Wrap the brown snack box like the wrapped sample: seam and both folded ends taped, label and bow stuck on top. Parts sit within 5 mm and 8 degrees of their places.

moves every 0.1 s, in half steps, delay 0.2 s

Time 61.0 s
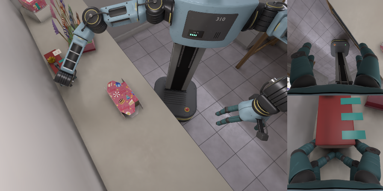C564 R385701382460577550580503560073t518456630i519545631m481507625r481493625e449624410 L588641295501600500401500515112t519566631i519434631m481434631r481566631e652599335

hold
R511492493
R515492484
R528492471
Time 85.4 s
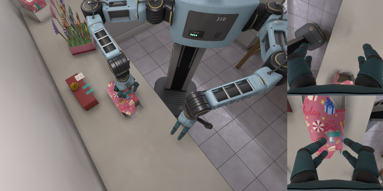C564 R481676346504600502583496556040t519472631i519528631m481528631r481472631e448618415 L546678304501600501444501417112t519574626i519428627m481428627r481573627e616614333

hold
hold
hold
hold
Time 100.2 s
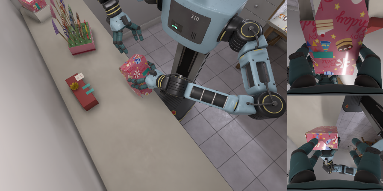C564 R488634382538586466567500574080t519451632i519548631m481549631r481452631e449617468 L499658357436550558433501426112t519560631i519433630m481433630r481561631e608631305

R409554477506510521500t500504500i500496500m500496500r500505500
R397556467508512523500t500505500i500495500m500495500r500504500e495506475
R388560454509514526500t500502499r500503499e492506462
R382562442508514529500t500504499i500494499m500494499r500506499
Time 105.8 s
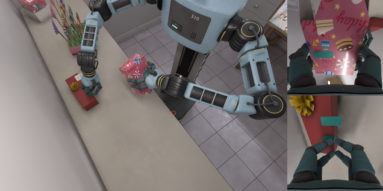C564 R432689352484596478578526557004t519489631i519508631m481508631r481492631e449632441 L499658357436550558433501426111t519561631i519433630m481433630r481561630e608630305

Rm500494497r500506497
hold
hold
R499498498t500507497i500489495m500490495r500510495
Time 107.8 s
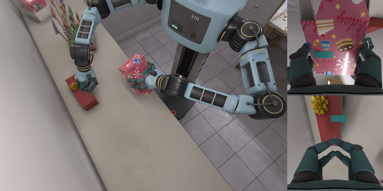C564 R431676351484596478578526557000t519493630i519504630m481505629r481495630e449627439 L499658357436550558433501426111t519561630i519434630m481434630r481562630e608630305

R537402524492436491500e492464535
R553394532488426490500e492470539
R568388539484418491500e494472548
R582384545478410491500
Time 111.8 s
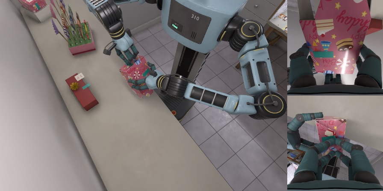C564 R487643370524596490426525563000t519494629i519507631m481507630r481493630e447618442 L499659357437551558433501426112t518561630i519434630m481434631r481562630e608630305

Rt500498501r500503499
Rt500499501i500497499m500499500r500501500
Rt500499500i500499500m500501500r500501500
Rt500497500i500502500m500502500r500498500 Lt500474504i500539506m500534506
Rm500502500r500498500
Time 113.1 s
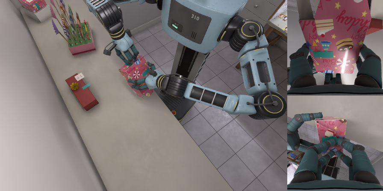C564 R487644370524596490426525563000t519495628i519510632m481510631r481490631e447618442 L499658357437551558433501426112t519561630i519433630m481434631r481562630e608630305

Rt500480506i500505500
Rt500481505i500500501
R503506503t499481506i500498501
R500508506t499480505
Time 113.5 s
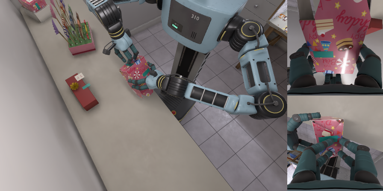C564 R486644370524596490427525563013t519489628i519518630m481515631r481485631e447618443 L499658357437551558433501426112t519561630i519433630m481434631r481562630e608630305

R500508506t499477505i500501500m500503500r500497500
R501508504t499477504i500501500
R503508503
R503508503t500479503 Lt499476504i500534506m500533506r500462503
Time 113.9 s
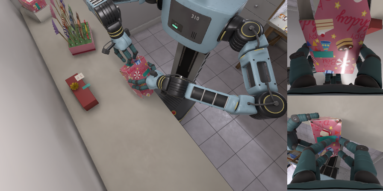C564 R485644371524596489427525563016t519484630i519517631m481515631r481485631e447618444 L499658357436551558433501426111t519561630i519433630m481434631r481562630e609630305

R501504504
R498492508t500481503
R495482511
R492474512t500485503 L498494506499502502500
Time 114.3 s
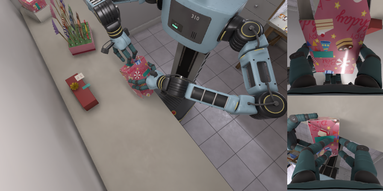C564 R484644372524596489427525563022t518480631i519518631m481518631r481482631e447618445 L499658356436551558433501426112t519561631i519433630m481434631r481561630e609630305

R495476511t500491502
Rt500498501
Rt500511499
R501496502t500516497
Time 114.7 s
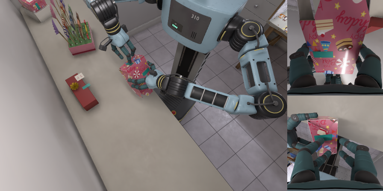C564 R483641373525596490427525563037t518464634i519518631m481518631r481482631e447617446 L499657357436550559433501426112t519561631i519433630m481433631r481561631e608630305

Rt500515497
R501498502
hold
hold
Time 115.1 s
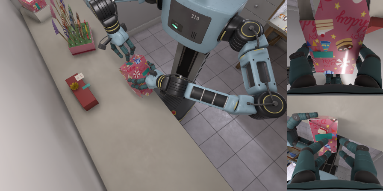C564 R483640374525596490426525563023t519478632i519518631m481518631r481482631e447617446 L499658357436550559432500426112t519561631i519433630m481433631r481561631e608630305

hold
R501500502
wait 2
R490474514
R479452521
R481454521
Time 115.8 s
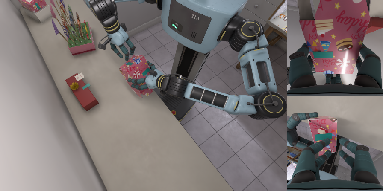C564 R482640374525596490426525563020t519482631i519518631m481518631r481482631e447617446 L499658357436550559432500426112t519561631i519433630m481433631r481561631e608630305

R488472513
hold
hold
hold
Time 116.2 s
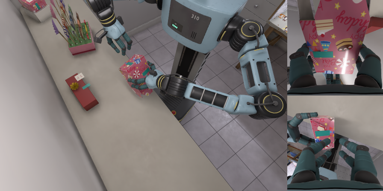C564 R480634377525596490426526563020t519482631i519518631m481518631r481482631e447615448 L499658357436550559432500426112t519561631i519433630m481433631r481561631e608630305

hold
R503498503t500499501i500502501m500502501r500499501
Rt500489503i500511503m500511503r500489503
Rt500473504i500528504m500528504r500472504
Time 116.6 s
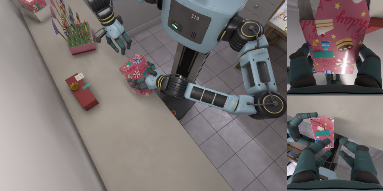C564 R479634376525596490426525563020t519482631i519518631m481518631r481482631e447615448 L499658357436550559432500426112t519561631i519433630m481433631r481561631e608630305

Rt500462501i500541501m500541501r500459501
Rt500463497i500539497m500539498r500461498 Lt500477503i499535506r499464502
Li499535506m499535505r499464502
hold
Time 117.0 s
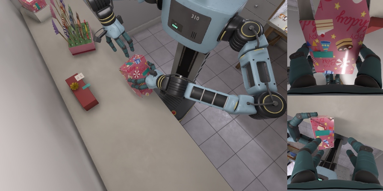C564 R479633377525596490426525563079t518451635i519546636m481547635r481453635e447615448 L499658357436550559432500426112t519561631i519433630m481433631r481561631e608630305

Rr500495498
Rm500502499
R502500499501506498500t500509499i500491499m500492499r500508499
R506500493502524494500t500511500i500488500m500489500r500511500
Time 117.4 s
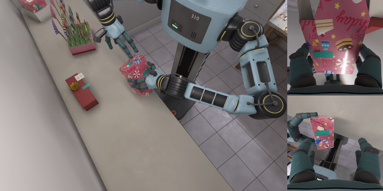C564 R479633377525596490426525563112t518435631i519565631m481565632r481435632e447615448 L499658357436550559432500426112t519560631i519432630m481433630r481561631e608630305

R510502488505542489500t500511500i500488500m500489500r500511500
R513502483506558485500t500511500i500489500m500489500r500510500
R515500479508570481500t500511499i500489499m500490499r500510499
R517500478511578478500t500511496i500489495m500490499r500510499
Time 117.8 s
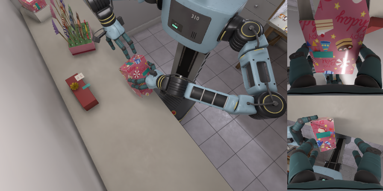C564 R480634375527596488437527573092t518446631i519554631m481555632r481445632e447615448 L499658357436550559432500426112t519560631i519432630m481433630r481561631e608630305

R518500474512586474500t500512488i500488489m500489492r500510493
R519500472515592471500t500516482i500483482m500487486r500513486
R519500470516594467500t500514484i500485484m500484482r500516482 Li499535506m499535506r499464502
R519502470519592464500t500510489i500489488m500487485r500514485 Li499535506m499535506r499464502
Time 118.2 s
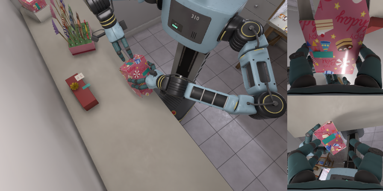C564 R483634371531593481478527594063t519461624i519540625m481542628r481457629e447615448 L499658357436550559432500426112t519560631i519432630m481433630r481561631e608630305

R521504473519588464500t500509494i500491492m500490489r500510489e500500508 Li499535506m499535506r499465502e498502499
R520508477519580466500t500503498m500491494r500509494 Lt501477503i499535506m499536506r499465503
R516510482516572467500t500503498i500498497m500498497r500503497 Li499535506m499536506r499465503
R512512487515562471500t500502499i500498499m500497498r500502498 Li499535506m499536506r499465503
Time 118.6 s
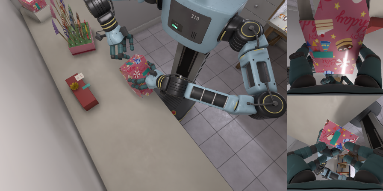C564 R486634366537589472532516593034t519476610i519525611m481527611r481473612e447615449 L499658357436550559432500426112t519560631i519432630m481433630r481561631e608630305

R511512491512550474500m500498499r500502499 Li499536506m499536506r499465502
R507510496509532484500t500502499i500496499m500497499r500502499 Li499536506m499536506r499465502
Rt500501500i500499500m500498500 Li499536506m499536506r499465503
hold
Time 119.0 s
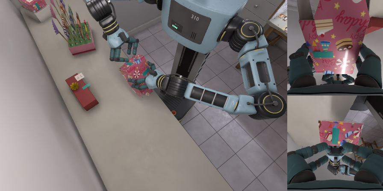C564 R488636363540585466563501577029t519478609i519523609m481523609r481476609e447616451 L499658357436550559432500426112t520560631i519432630m481433630r481561631e608630305

Rt500500501r500501500
hold
R504500501
R510514495
R519534485
R522540483498500499500
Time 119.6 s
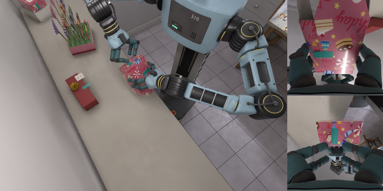C564 R488637363541585466567498575027t519478609i519522609m481522609r481478609e447616451 L499658357436550559432500426112t520560631i519432630m481433630r481561631e608630305

R519534485
R515524492
R512518493
Rt500499500
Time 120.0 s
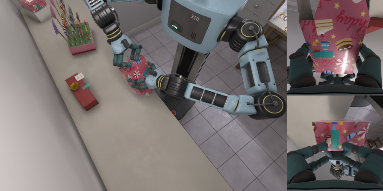C564 R491642360541584465566498575027t519478609i519522609m481522609r481478609e447618449 L499658357436550559432500426112t520560631i519432630m481433630r481561631e608630305

R509510498
R508508500500500500500i500500501
R506506500
Rt500499502i500501502
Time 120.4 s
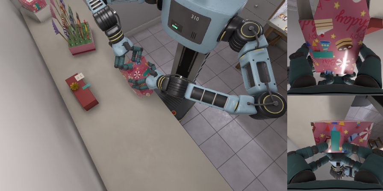C564 R491644359541584465567499574027t519479608i519522608m481522609r481478609e447619449 L499658357436550558433501426112t520560631i519432630m481433630r481561631e608630305

hold
Ri500501503
hold
Rt500508501i500492502m500495500r500505500
Rt500510501i500491501
Rt500505501i500496501m500495500r500505500 L498492506
Rt500504501i500496501m500495500r500505500
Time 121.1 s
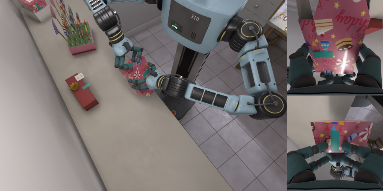C564 R491644359540584465567499574021t519481609i519519608m481520609r481480609e447619449 L499658357436550558433501426112t520560631i519432630m481433630r481561631e608630305

Ri500498501m500495500r500505500 Lt499478504m500537506
Rt500499501i500500501m500499500r500501500
Rt500501500i500498500m500497498r500503498
Rt500502500i500496499m500496497r500504497
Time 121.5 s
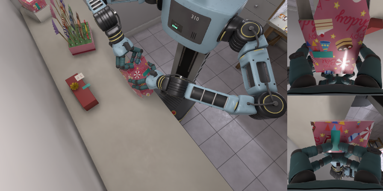C564 R491644359540584465567499574008t519488608i519513607m481514609r481486609e447619449 L499658357437551558433501426112t520560631i519432630m481433630r481561631e608630305

Rt500502500
hold
hold
R504500501
R501496504
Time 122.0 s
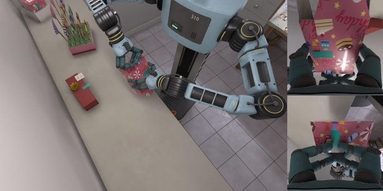C564 R491644359540584465567499574008t519488607i519512607m481511606r481489606e447619449 L499658357437551558433501426112t520560631i519432630m481433630r481561631e608630305

R498492506
R498488508
R496486507
R496486507t500503499i500496498m500499500r500501500
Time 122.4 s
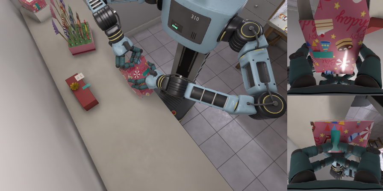C564 R491644360541584465567499574008t519488608i519512608m481510606r481490606e447619449 L499658357436550558433501426112t519561631i519432630m481433630r481561631e608630305

R496488505t500499502i500502502m500502503r500498503
Rt500498502
hold
Rm500501501r500499501
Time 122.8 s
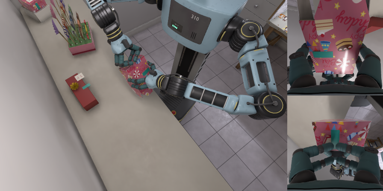C564 R490642360541584465567499574004t519489608i519510607m481511607r481489607e447618450 L499658357436550559432500426112t519561631i519432630m481433630r481561631e608630305

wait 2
Rt500491500i500509500m500509500r500492500
hold
Rt500493500
Rr500496500
Rm500501500
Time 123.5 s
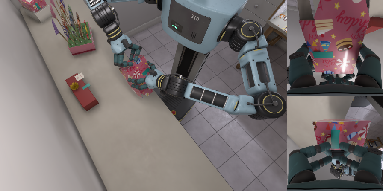C564 R490641360541584465567499574019t519482609i519517609m481517609r481483609e447618450 L499658357436550559432500426112t519561631i519432630m481433630r481561631e608630305

hold
R503502503 Lt499478503i500537506m500538506r500466503
R503508503
R504514499
R509520497
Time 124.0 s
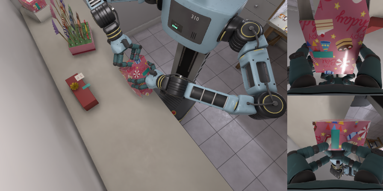C564 R490642361541584465567499574025t519480609i519521609m481521609r481479609e447618450 L499658357436550559432500426112t519561631i519433630m481433630r481561631e608630305

R510518495
hold
hold
R506506500
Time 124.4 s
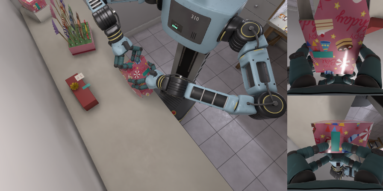C564 R491644360541584465567499574025t519480609i519521609m481521609r481479609e447619449 L499658357436550559433501426112t519560631i519433630m481433630r481561631e608630305

hold
Ri500500501
hold
Ri500500502
Rt500504501i500496501m500495500r500505500
hold
Rt500504501i500496501m500495500r500505500
Rt500504501i500496501m500495500r500505500
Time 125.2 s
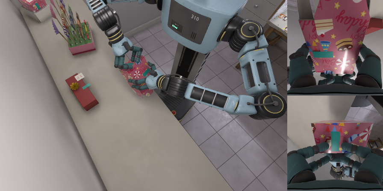C564 R491644360540584465567499574022t519481608i519519608m481519609r481481609e447619449 L499658357436550558433501426112t519560631i519432630m481433630r481561631e608630305

Rt500504501i500496501m500495500r500505500
Rt500504501i500496501m500495500r500505500
Rt500504501i500496501m500495500r500505500 Lt500479503m500539506
Rt500504501i500496501m500495500r500505500
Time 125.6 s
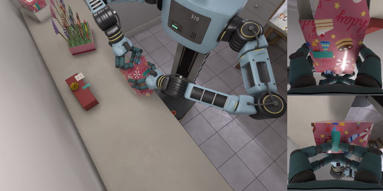C564 R491644360540584465567499574010t519487608i519514608m481513609r481487609e447619449 L499658357437551559433501426112t519560631i519433630m481433630r481561631e608630305

Rt500499501i500501501m500495500r500505500
Rm500495500r500505500
Rt500502499i500497498m500497498r500503498
Rt500507496i500490494m500491492r500509492
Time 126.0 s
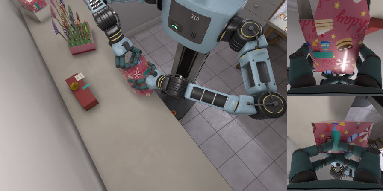C564 R491644360540584465567499574008t519489609i519513608m481508609r481492609e447619449 L499658357437551558433501426111t519560631i519433630m481434630r481561631e608630305

Rt500511492i500483487m500486485r500514485
Rt500513490i500482485m500485484r500515484
Rm500486486r500514486
Rt500512491m500486488
Ri500482485r500514488
hold
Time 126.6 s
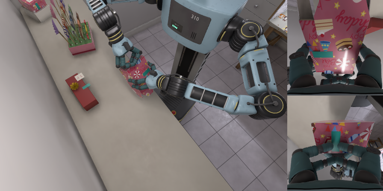C564 R491644360541584465567499574007t519489607i519512608m481505606r481495606e447619449 L499658357436550558433501426110t519560631i519433630m481434631r481560631e608630305

Rt500512491
R506504502
hold
R505502504
R503498503
R501496504
R498492506
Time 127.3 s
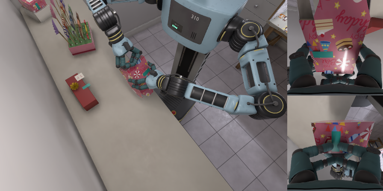C564 R491644360540584465567499574007t519489607i519512608m481505606r481495606e447619449 L499658357436550559432501426111t519560631i519433630m481434631r481561631e608630305

R498490508
R498488508
R498488508
hold
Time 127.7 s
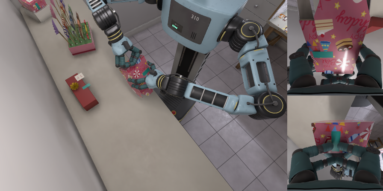C564 R491644360541584465567499574007t519489608i519512608m481505606r481495606e447619450 L499658357436550559432500426111t519560631i519433630m481434631r481561631e608630305

hold
Rt500507497i500488491m500485487r500515487
hold
R502500501
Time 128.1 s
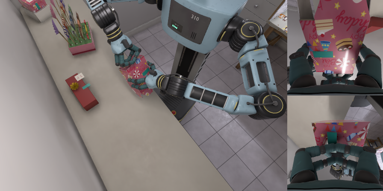C564 R490642361541584465567499574000t519495603i519505604m481505606r481495606e447619450 L499658357436550559432500426111t519560631i519433630m481434631r481561631e608630305

Rm500484486r500516486 Li499537506r499467503
Rt500508495i500487489
hold
R502500501r500517485
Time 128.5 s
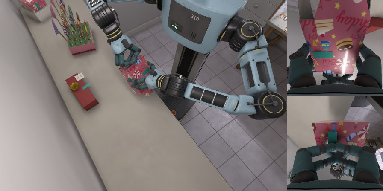C564 R490642361541584465567499574000t519495605i519505606m481505607r481495607e447619450 L499658357436550559432500426111t519561630i519433630m481434631r481561631e608630305

Rt500508494i500486488
hold
Rm500483485
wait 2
R501496502
R501494504t500506496i500490491m500487488r500514488
R500496508t500502499i500494495m500491493r500509493
R498498512t500499500i500499498m500496496r500504496
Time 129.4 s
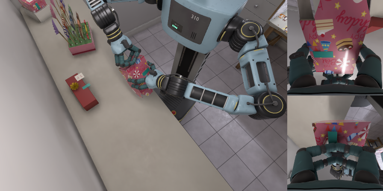C564 R490642361541584465567499574000t519496606i519505606m481505608r481495608e447619450 L499658357436550559432500426111t519561630i519433630m481434631r481561631e608630305

Rt500496502i500504501m500501499r500500499
R500500508m500501499r500499499
hold
Rt500503498i500495496m500494495r500506495
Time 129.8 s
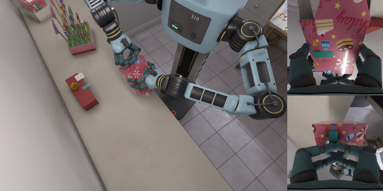C564 R490642362541584465567499574000t519494607i519507607m481506608r481494608e447619451 L499658357436550559432500426111t519561630i519433630m481434631r481561631e608630305

Rt500508493i500487489m500488488r500513488
R501500502t500511491i500484486m500485485r500516484
R502502509t500509493i500487488m500485486
R500504513i500487489r500515486
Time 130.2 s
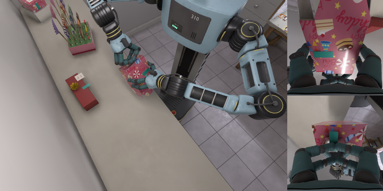C564 R489642362541584465567499574000t519494606i519506606m481505607r481495607e447619452 L499658357436550559432500426111t519561630i519433630m481434631r481561631e608630305

Rt500508495r500515487 Li499537506m499539506r499467503
R502502507502500501500m500485488
hold
Rm500484487
